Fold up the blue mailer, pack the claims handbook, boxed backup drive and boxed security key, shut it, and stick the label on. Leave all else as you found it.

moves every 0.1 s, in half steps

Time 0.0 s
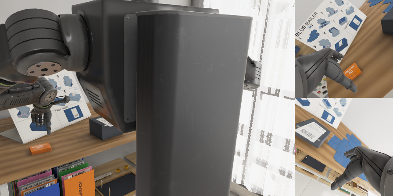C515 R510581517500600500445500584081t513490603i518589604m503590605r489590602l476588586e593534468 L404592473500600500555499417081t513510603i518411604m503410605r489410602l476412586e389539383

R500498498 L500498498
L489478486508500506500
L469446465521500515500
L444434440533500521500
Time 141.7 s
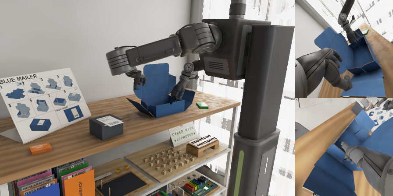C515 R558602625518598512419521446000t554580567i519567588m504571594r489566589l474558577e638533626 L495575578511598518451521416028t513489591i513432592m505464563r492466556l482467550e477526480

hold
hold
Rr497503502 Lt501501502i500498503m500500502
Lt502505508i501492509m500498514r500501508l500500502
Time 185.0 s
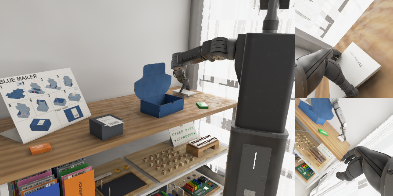C515 R704582614477595520428470562034t512516604i517563606m503563605r490563602l477565592e766535527 L577611708491599511429502429081t514518599i518403600m504404602r490405600l476412586e552542620

L498402512t497488504i500511504m500505501r500507502
L501396526
L523406519e502458512
L550422498
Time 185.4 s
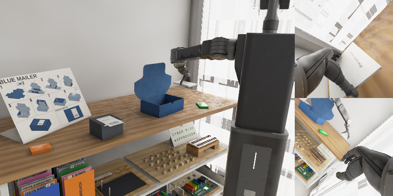C515 R704582613477595520428470562034t512516604i517563606m503563605r490563602l477565592e766535527 L578594711491599511429502429081t513519599i518404601m504405602r490406600l476412586e549534621

L572444455
L579460419
L580472393
L579478383t497487504i500509504m501503501r501507502
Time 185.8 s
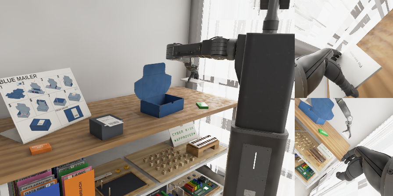C515 R704582613477595520428470562034t512516604i517563606m503563605r490563602l477565592e766535527 L591587698491599512429502429081t513519599i518404601m504405602r490406600l476412586e542528616

L577484381
L577486381
L575486379
L575486379
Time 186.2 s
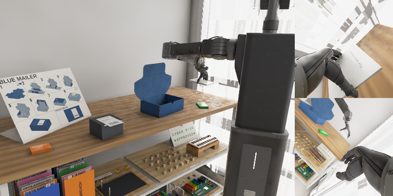C515 R704582613477595520428470562034t512516604i517563606m503563605r490563602l477565592e766535527 L604585678491599512429502429081t512519599i518403601m504405603r490406600l476412586e536526610

L573486379i499510503r500508503
L571488379
L569488377e502502502
L567488381i500509503m500503500r500510503e508502510
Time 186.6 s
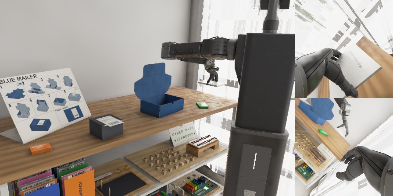C515 R704582613477595520428470562034t512516604i517563606m503563605r490563602l477565592e766535527 L616583657491599512429502429081t512519599i517404600m504405603r490406601l476412586e534526608

L556490400
L541494426
L524496457
hold
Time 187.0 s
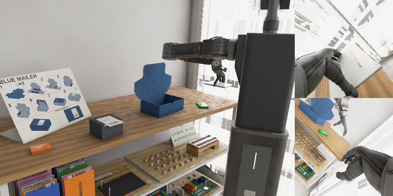C515 R704582613477595520428470562034t512516604i517563606m503563605r490563602l477565592e766536527 L623582645491599512429502429081t512519599i517404600m504405602r490406601l476412586e536527610

hold
hold
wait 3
L498500496t497488503r501511503
hold
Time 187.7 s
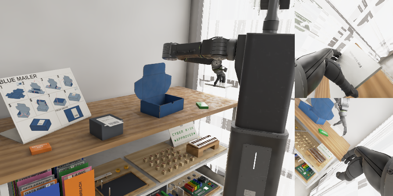C515 R704582613477595520428470562034t512516604i517563606m503563605r490563602l477565592e766536527 L623582645491599511429502429081t512519599i517404600m504405602r490406601l476412586e536527611

hold
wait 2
B500500502
B498501508
B496502518
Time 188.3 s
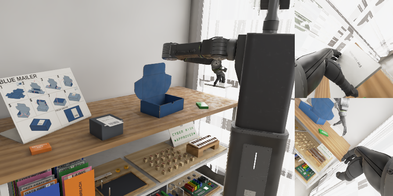C515 R703582614477595520427469561034t512516604i517563606m503563605r490563602l477565592e766536528 L622582645491599511430501429081t513518599i517404600m504404602r490406601l476412586e535527609

B493503528
B491504537
B489505545
B487506553
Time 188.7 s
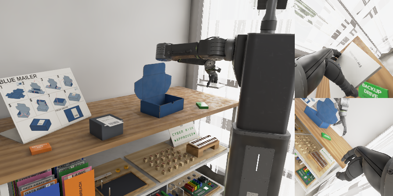C515 R691582617475595517421469554034t512516604i517563606m503563605r490563602l477565592e762536538 L606582640490599510438502422081t513518599i517404600m504404602r490406601l476412586e524527596

B485506561
B484506567
B483507572
B482508577
